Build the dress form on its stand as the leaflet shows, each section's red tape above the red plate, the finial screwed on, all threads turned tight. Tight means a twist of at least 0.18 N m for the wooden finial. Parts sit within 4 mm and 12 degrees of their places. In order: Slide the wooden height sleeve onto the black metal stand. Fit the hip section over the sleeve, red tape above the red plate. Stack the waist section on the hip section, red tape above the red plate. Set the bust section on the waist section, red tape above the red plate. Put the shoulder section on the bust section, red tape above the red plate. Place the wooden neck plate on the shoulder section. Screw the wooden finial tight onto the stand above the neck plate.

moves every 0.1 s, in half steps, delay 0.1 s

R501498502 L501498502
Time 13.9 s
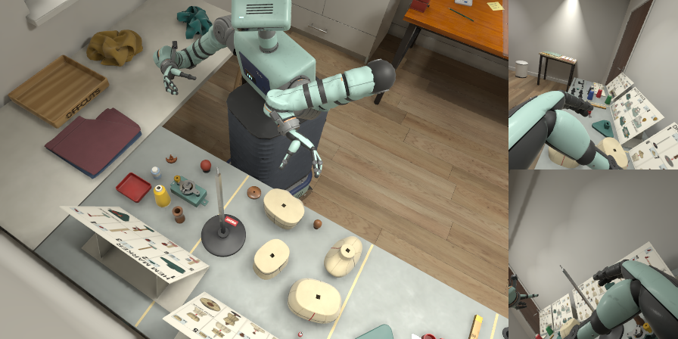C558 R441734483584497446446481418081t513490603i518589604m503590605e428789579 L533713383481546413402500521081t513510603i518411604m503411605e587675438

R501496502
R501492502499498494500
R501484502502494484500e494494501
R501476504502488472500e487486503
R501468506505484460500e485486503
R494462507508482448500e483484504
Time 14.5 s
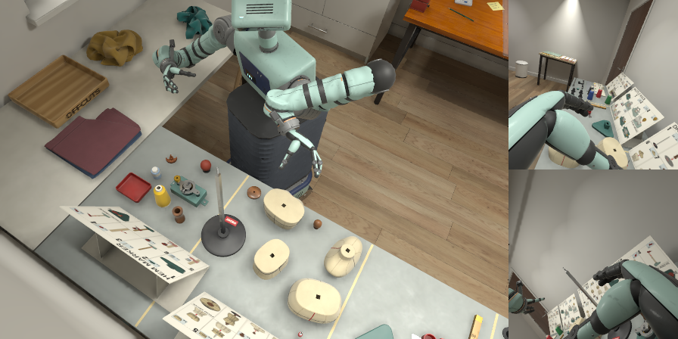C558 R441731483586487450449488415081t513490603i518589604m503590605e427788580 L533713383481546413402500521081t513510603i518411604m503411605e587675437

R488454507508478438500e480478506
R480448506510474429500e478474505
R470446503515470417500e476470505
R458444503519468408500e474468506
R443448497523466399500e473464508
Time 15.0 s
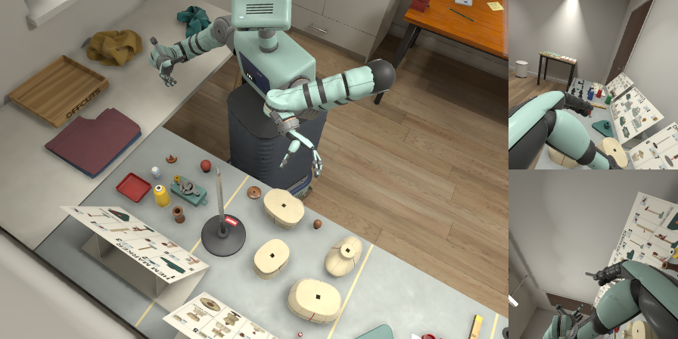C558 R435717485572440465475524406081t513490603i518589604m503590605e420781581 L533713383481546413402500521081t513510603i518411604m503411605e587675438

R430454490528464389500e473460508 L502496500
R419464485530464382500e475456511
R412476482531464376500e477452511
R405490478530464369500e477448511
R403504477529468365500
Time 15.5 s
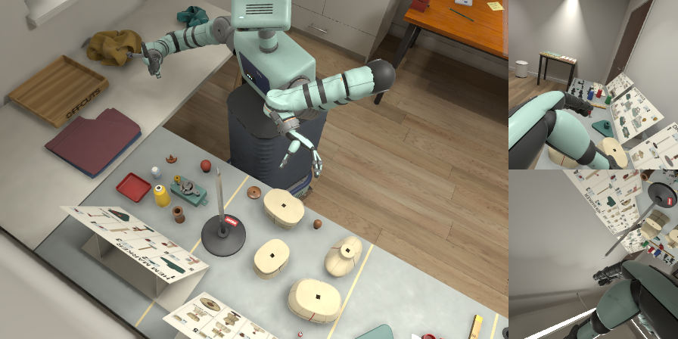C558 R412705481496411456546538420081t513490603i518589604m503590605e413769584 L533713383481546413402500521081t513510603i518411604m503411605e587675438

R408520481528470361500
R417532485525474356500
R426540491523480356500
R440546501519486357500
R455546508516492360500
